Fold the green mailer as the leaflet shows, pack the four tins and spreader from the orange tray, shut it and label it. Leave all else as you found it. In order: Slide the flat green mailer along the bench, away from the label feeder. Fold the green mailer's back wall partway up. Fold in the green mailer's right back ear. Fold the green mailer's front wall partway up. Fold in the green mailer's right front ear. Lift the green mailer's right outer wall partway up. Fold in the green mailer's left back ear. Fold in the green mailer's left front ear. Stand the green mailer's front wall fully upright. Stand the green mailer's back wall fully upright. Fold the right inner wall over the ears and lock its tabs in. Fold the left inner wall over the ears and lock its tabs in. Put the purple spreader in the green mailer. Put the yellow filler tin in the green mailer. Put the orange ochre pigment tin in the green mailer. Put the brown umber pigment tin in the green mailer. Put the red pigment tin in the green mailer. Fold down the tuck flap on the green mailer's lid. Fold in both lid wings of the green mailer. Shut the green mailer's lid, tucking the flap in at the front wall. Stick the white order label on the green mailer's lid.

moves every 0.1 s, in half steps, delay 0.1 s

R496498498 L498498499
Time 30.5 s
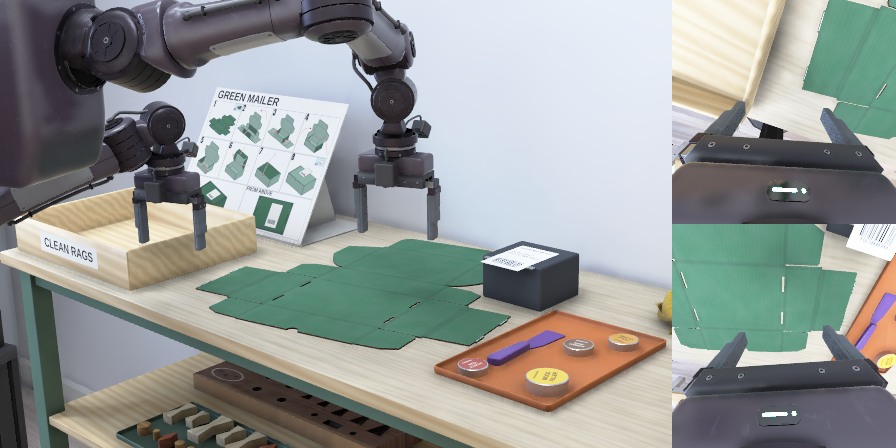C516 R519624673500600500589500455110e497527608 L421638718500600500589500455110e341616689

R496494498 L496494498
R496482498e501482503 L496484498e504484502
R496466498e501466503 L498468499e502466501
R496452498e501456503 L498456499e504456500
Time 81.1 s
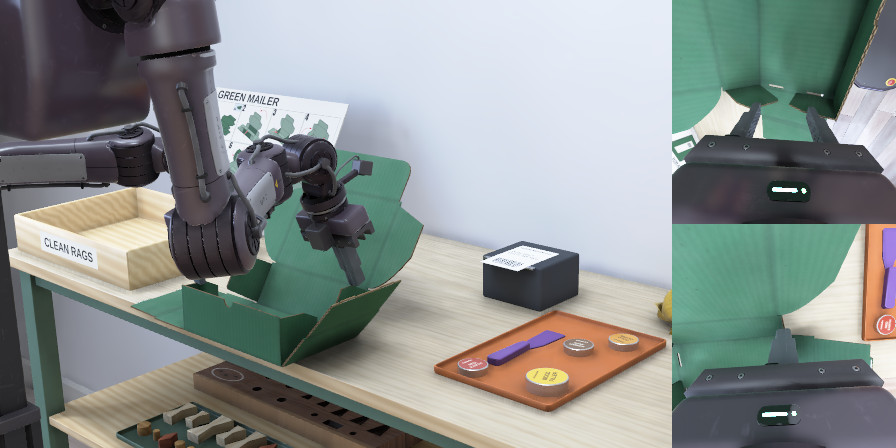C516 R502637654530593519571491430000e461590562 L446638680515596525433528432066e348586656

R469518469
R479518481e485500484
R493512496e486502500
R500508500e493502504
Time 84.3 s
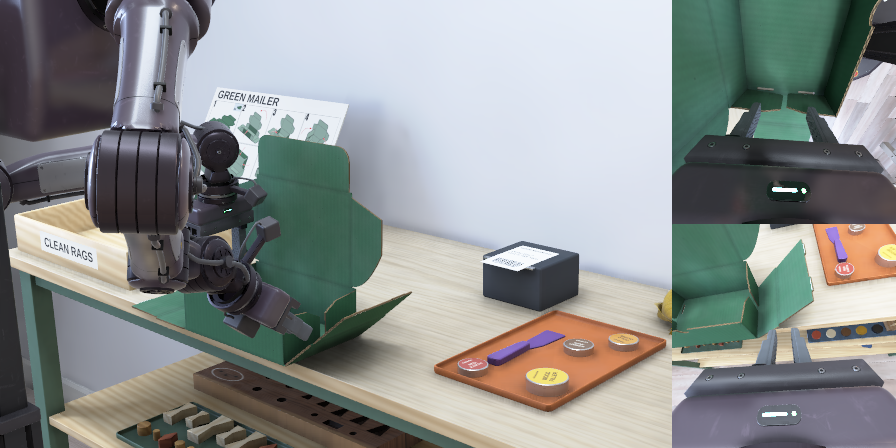C516 R484638606551562559571509430020e454557501 L447641681497600507430503429066e365590644

R511506489
hold
hold
R510508507497500497500
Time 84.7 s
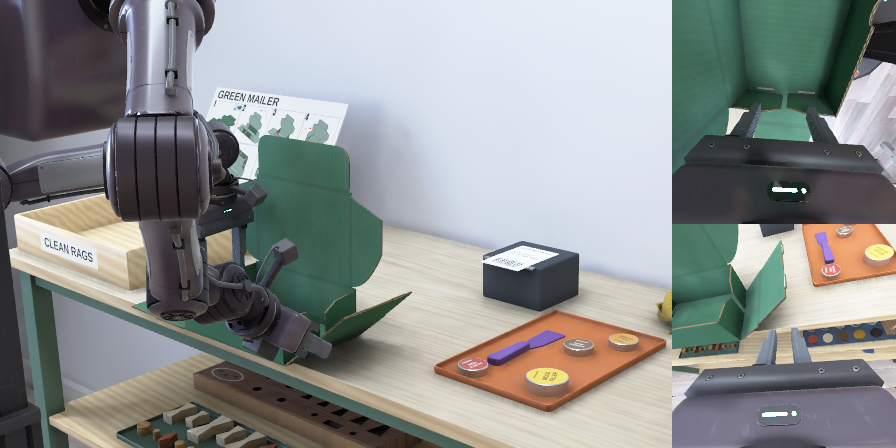C516 R489641601552559562571511430020e457554499 L447641681497600507430503429066e365590644

R524516513497500494500
R538512530
R542500546500500500500
R522478546501500507500
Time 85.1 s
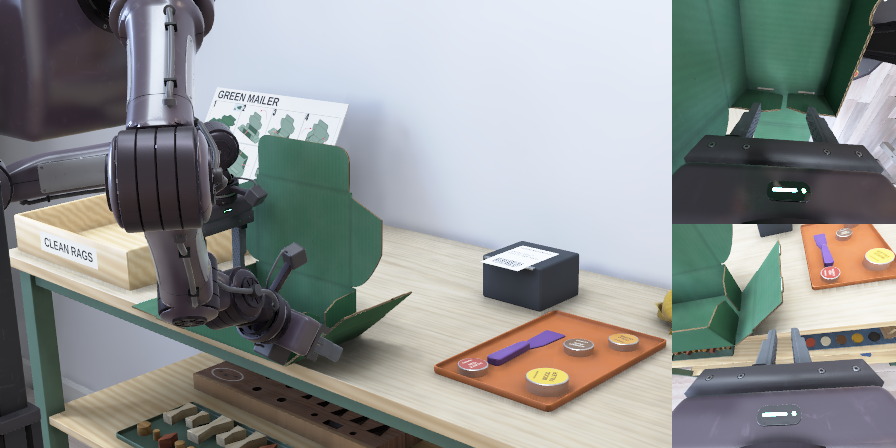C516 R494643604553558562571508430020e458558502 L447641681497600507430503429066e365590644

R495456541504498516500e525492497
R475448538504498518500e524486493
R466448536504498518500
R458452541501498518500
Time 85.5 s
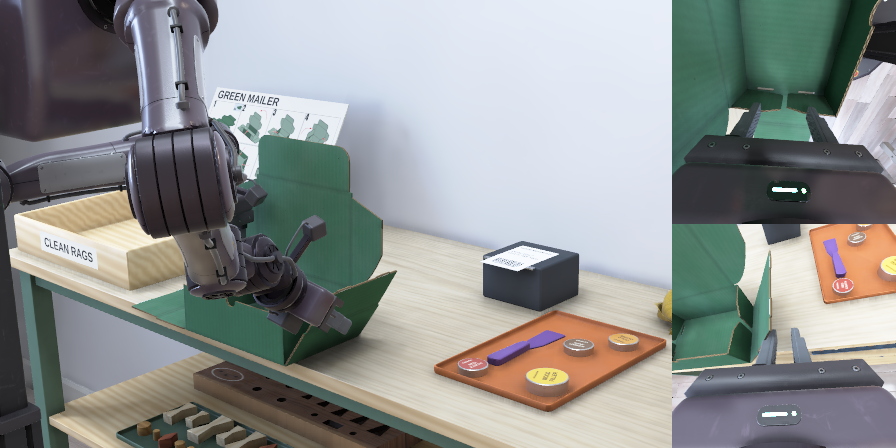C516 R495636614547561563571517431020e462559502 L447641681497600507430503429066e365590644

R457456545500496520504
R456464549500496523500
R460472553498494524515
R485486559493494518500
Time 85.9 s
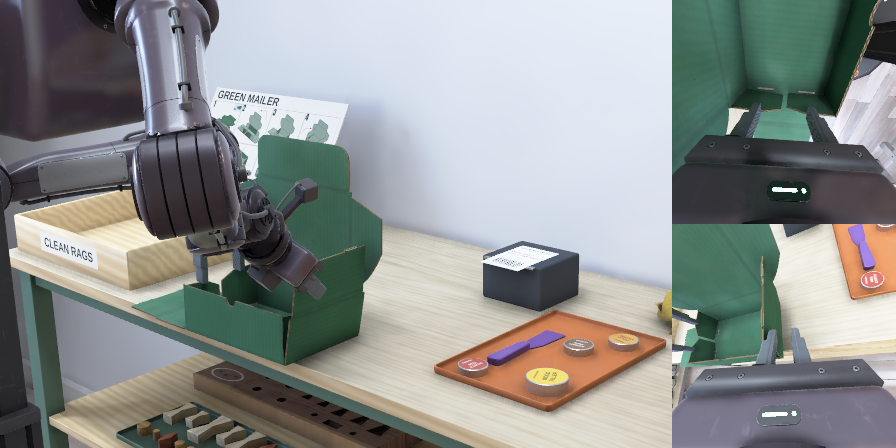C516 R485626623536568564568528433020e463560504 L447641681497600507430503429066e365590644

R515498561487494510523
R532504561486494505500
R535512558483496503516
R519526557475496497500
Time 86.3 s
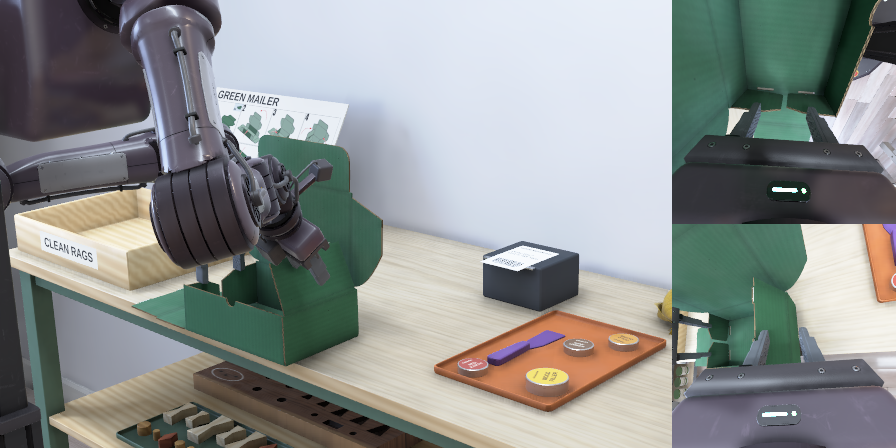C516 R487625636526576560569529433043e466570514 L447641681497600507430503429066e365590644

R499540554466496494508e529552595
R485554542468496493500e547532585
R483564528475498491496e551516570 L493514501
R491572511482500490500e543508553
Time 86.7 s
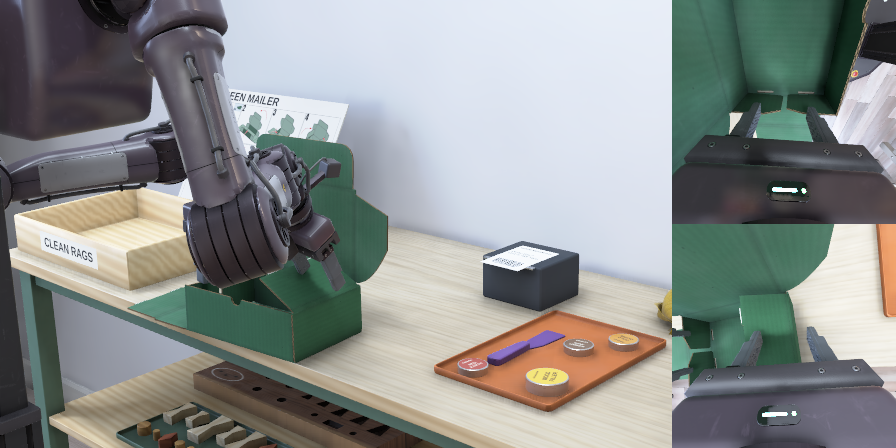C516 R488633647527586543571512431065e472581533 L447641681497600507430503429066e365590644

R499572501486500491472
R504574493492500494500
R509568489497500497460
R510540487500500500472
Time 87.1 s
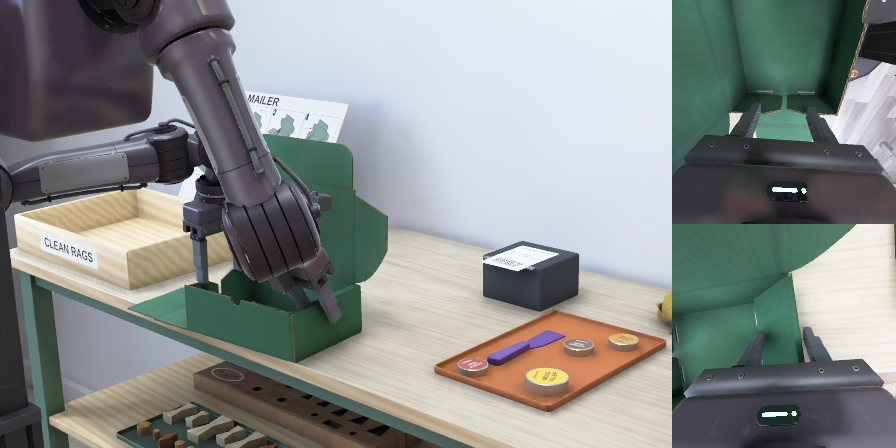C516 R488649648533588534572500430048e479582542 L447640681497600507430502429066e365590644

R504514490500500500479
R499502493
R500498494500500500500
R503494494500500500497
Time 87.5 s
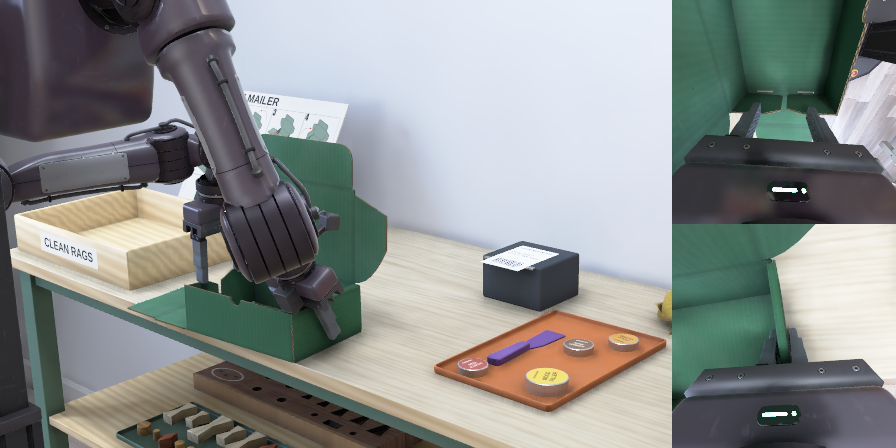C516 R491653645533588534572500430014e478582540 L447641681496600507430502429066e365590644

R506494494500500500493
hold
R504498496499504499500
hold
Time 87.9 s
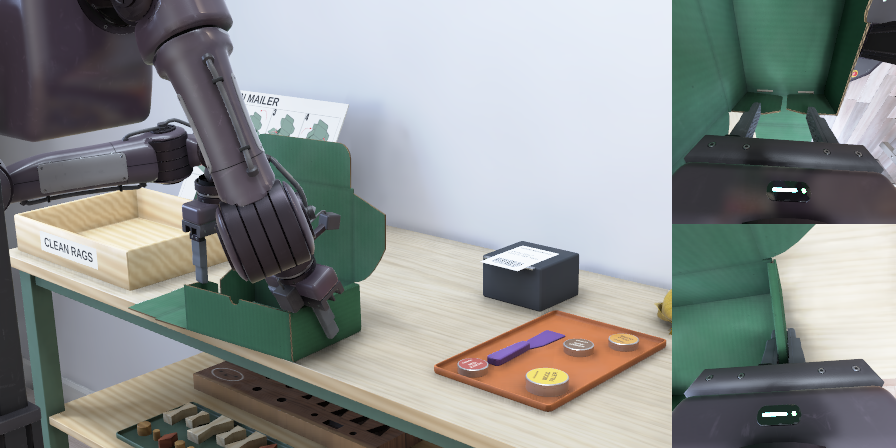C516 R491653645532588535573501432010e478582539 L447641681497600507430503429066e365591644

hold
R504506499499502499500
R504516499499500499500
R503520500500498500500
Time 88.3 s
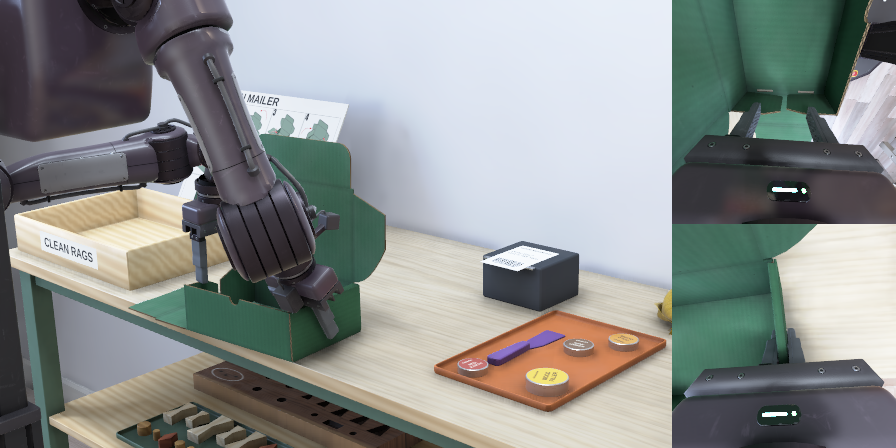C516 R491653645532588535573500432009e478582539 L447641681497600507430503429066e365590644

R500528500499498499500
R500536500499498499500
R497542500499496501500
R497540500
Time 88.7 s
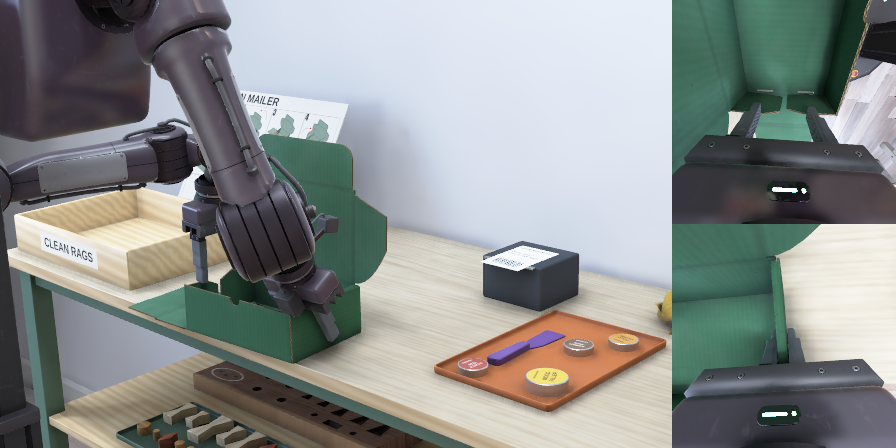C516 R491654645532588536575500434010e478581539 L447640681497600507430503429066e365590644

hold
R497530500
R497522500
R497520500
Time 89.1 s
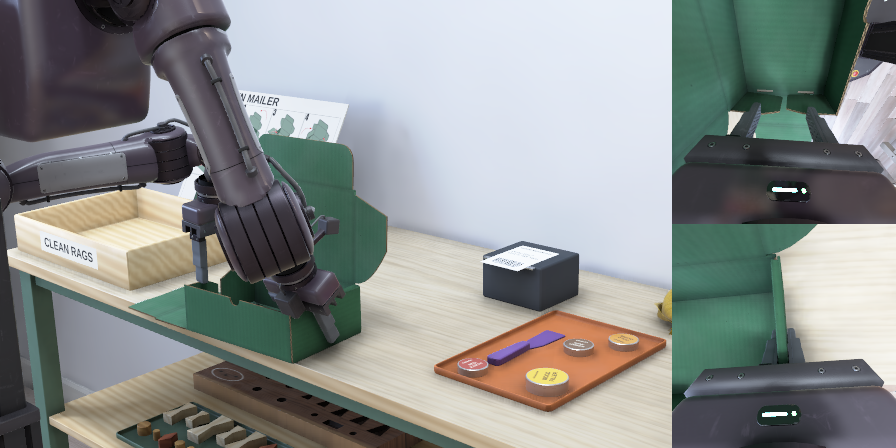C516 R491655645531588536575500434009e478582539 L447640681497600507430503429066e365590644

hold
hold
R499528501
R497534503
R499540501
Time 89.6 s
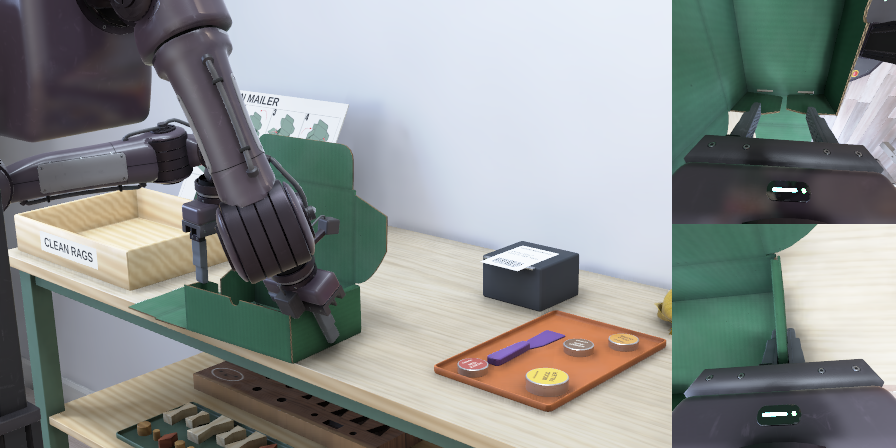C516 R491655645531588536575500434009e478582539 L447640681497600507430503429066e365590644

R499546501499500501500
R499548501
hold
hold
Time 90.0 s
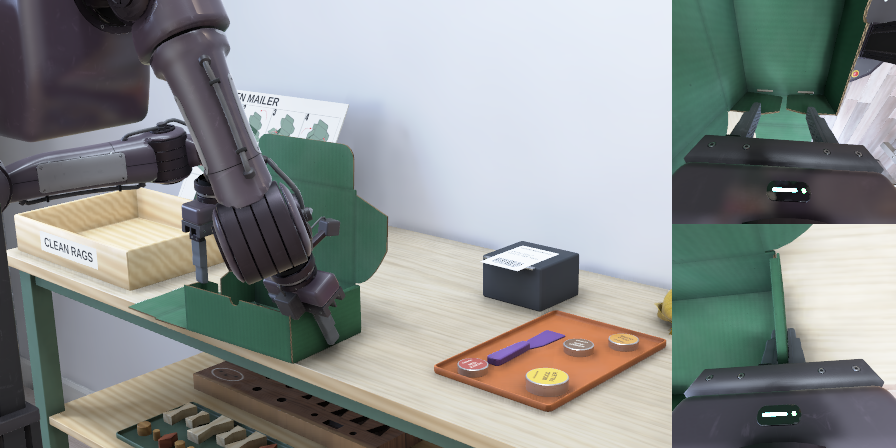C516 R491655645531588535575500434010e477582540 L447640681497600507430503429066e365590644

R500540503
R500528503
R500518503
R500514503
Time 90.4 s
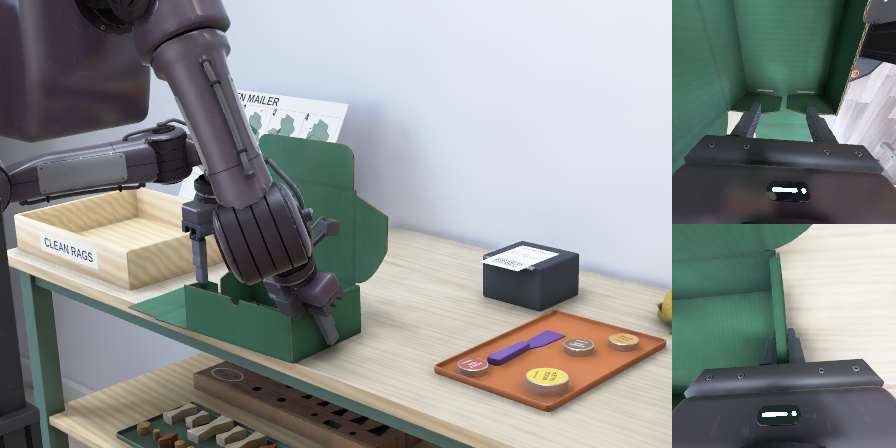C516 R491656645531589535575500434009e477582540 L447640681497600507430503429065e365591644

hold
hold
R500500503501498499521 L499514499
R499490501 L501514496
R500488503 L504514493
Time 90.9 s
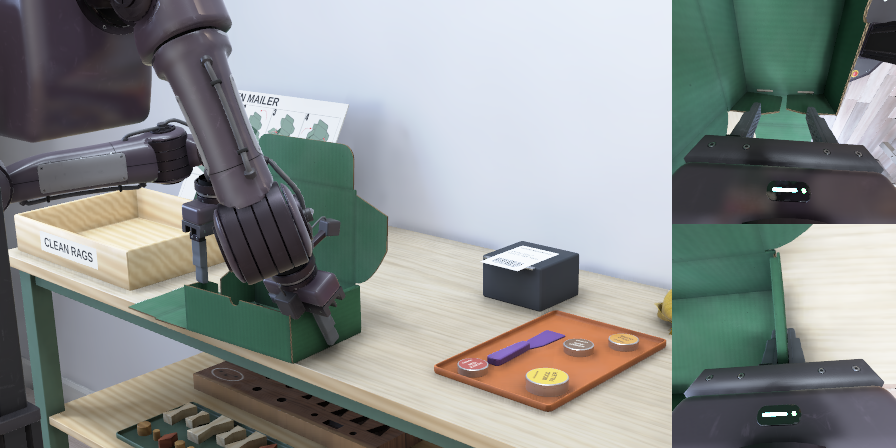C516 R491656644530589534575499434010e477582539 L447640681497600507430503429065e365591644

L504512493
L501496496
R497492497503500500504 L494478500501496496492
R493460493500500500500e507490487 L474466508510478482500
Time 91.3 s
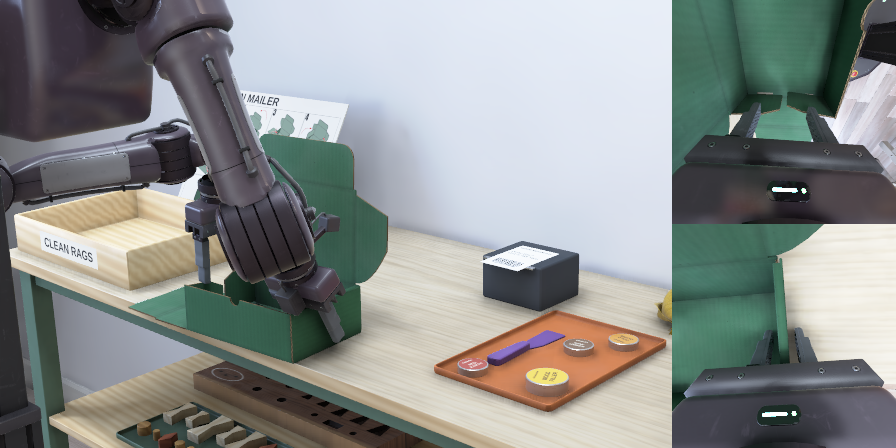C516 R491654645531589535576500435030e477582539 L448640680496600507430503429066e365591645

R487428487499500501504e502490482 L452470514520460469487
R482414490497500503500e487498484 L446484505517450463500
R479420501494500503511 L451498495513446462493
R477452534493500504500 L455506494510442462500
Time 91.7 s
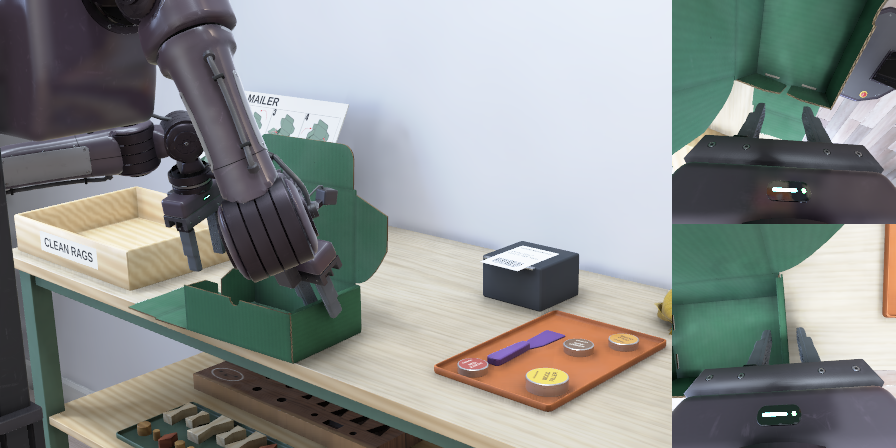C516 R489641643529589534576500435036e477580535 L441634682512597519453522415053e347587645

R475492563493500507500 L456510495508442462496e413446548
R481538552489500511500 L456512495505444462500
R490572524483500514500 L451512495503444460493
R494586503481500515500 L446514494501446458500
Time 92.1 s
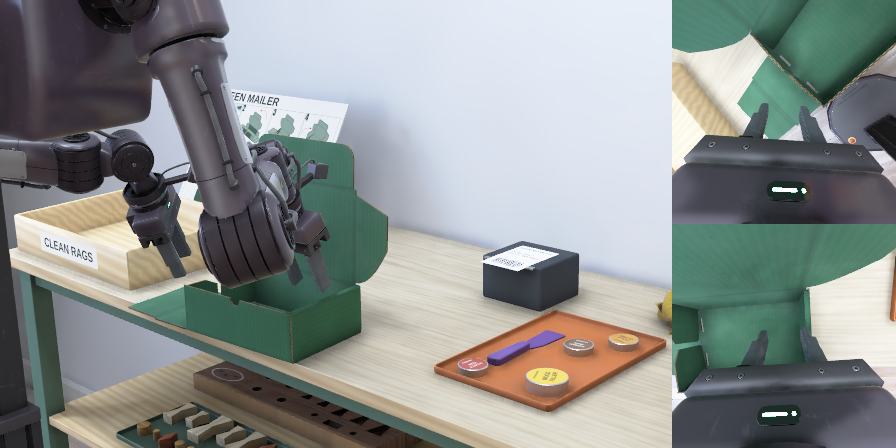C516 R485638653524593528576500435047e470586547 L431636680529590533502534406044e327575654

R496582496486500514500 L445518495495450455494
R497558494491500508500 L443520499494452453500
R500532497 L445520501494452450494e459456467
R501518499 L446520502494450450500e471464467
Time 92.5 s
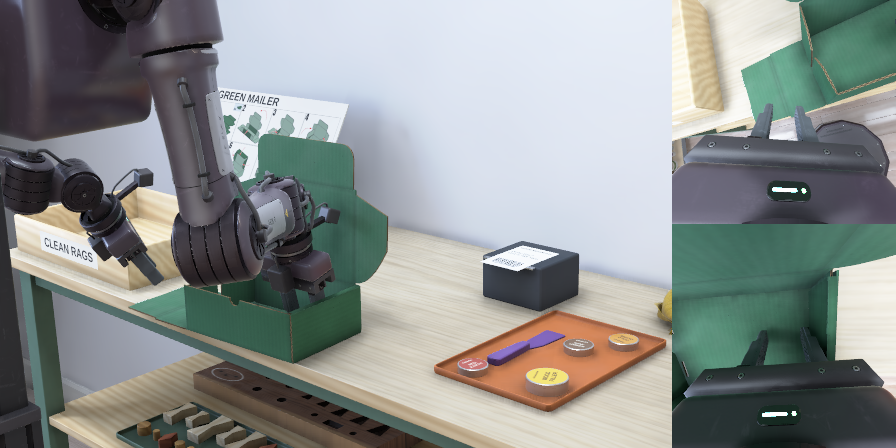C516 R483655653515597517576500435047e463589555 L418640680542579545548523415031e314564647

R501514499 L448518504493454456500
R501516499 L467510501496472473500
R503522497 L490504498
hold
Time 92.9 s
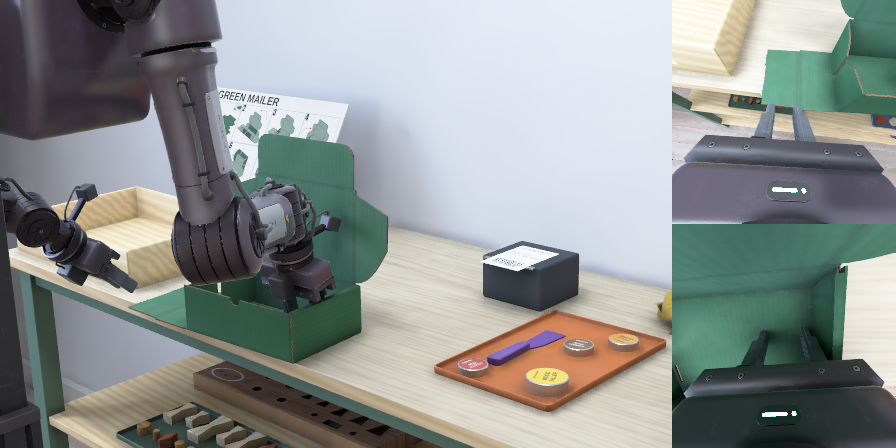C516 R484657654515597517576500435047e463589556 L408643681549567556575500434025e309558640

R503524497
hold
hold
hold
hold
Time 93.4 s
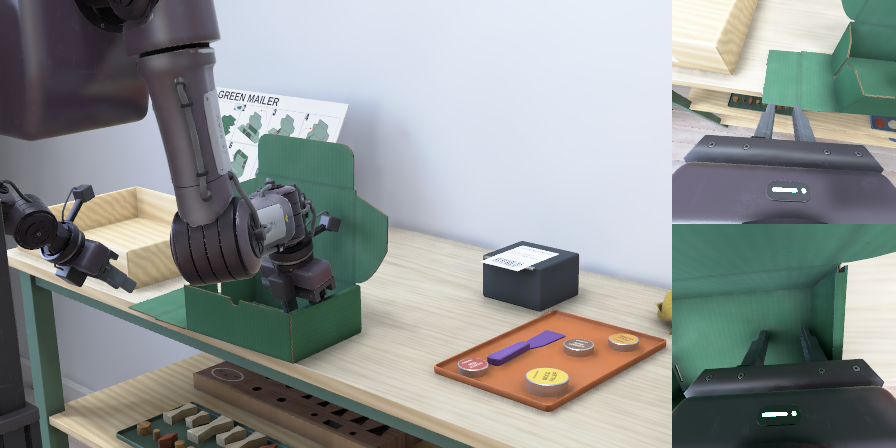C516 R484657654515597518576500435047e463589556 L408643680549567556576500434025e309559640

hold
L506500503
hold
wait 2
L500532506504500496497
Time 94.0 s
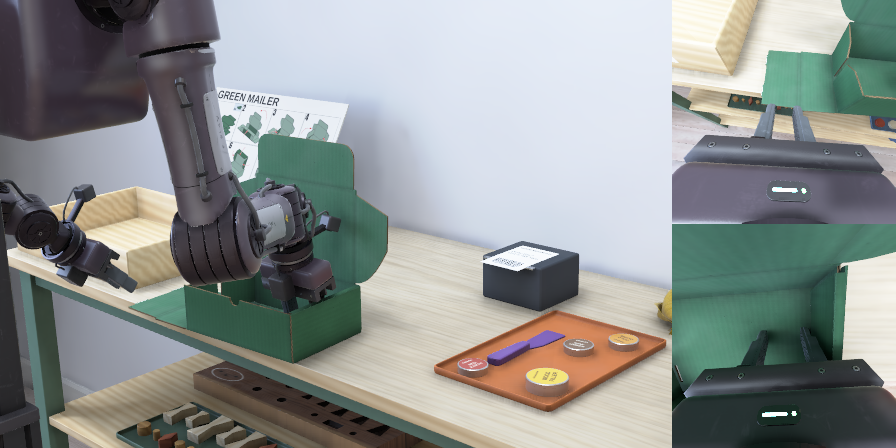C516 R484657654515597518576500435047e463589556 L408643681549567556576500434025e310559640

L498564510510500490495
L501574513511500489500
L507570516510500493500
L522552531507500496500
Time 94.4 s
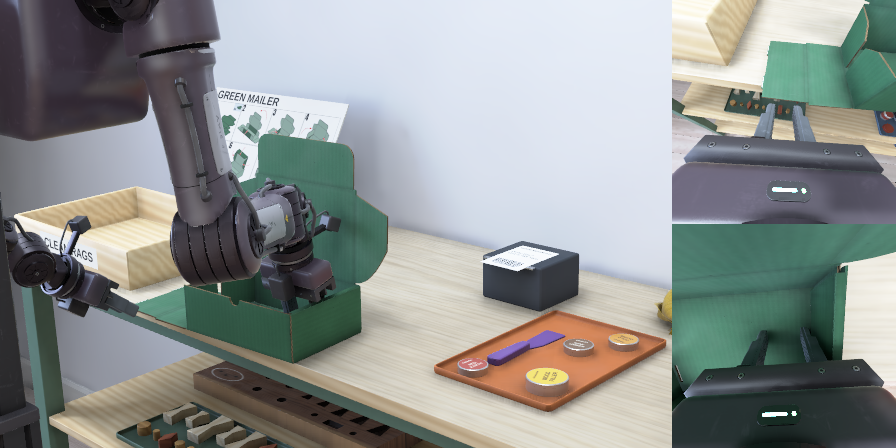C516 R484657654515597517576500435047e463589556 L408657683553559561576500435024e314564638

L538526544
L529484536499498499500
L514446514496500499500
L508428500494500497500
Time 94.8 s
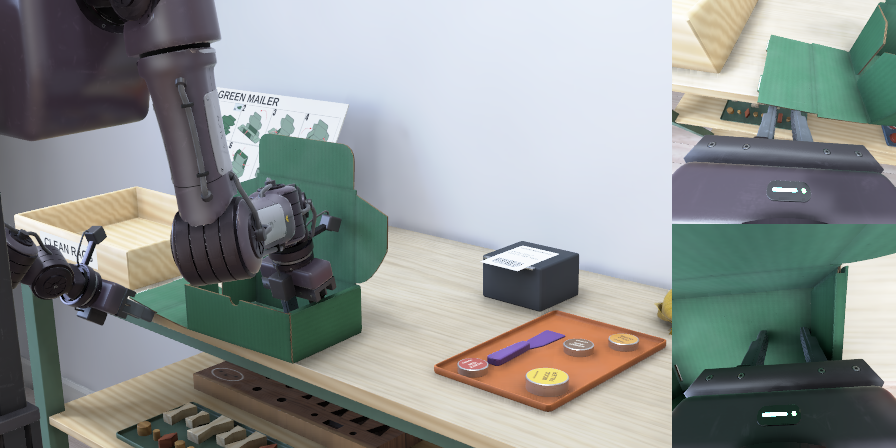C516 R484657654515597517575500434047e463589556 L413658690554557562576499435020e320571639

L513424496493500493500
L521428488487500490500e471468519
L530432482482500490500
L536438476480500491500
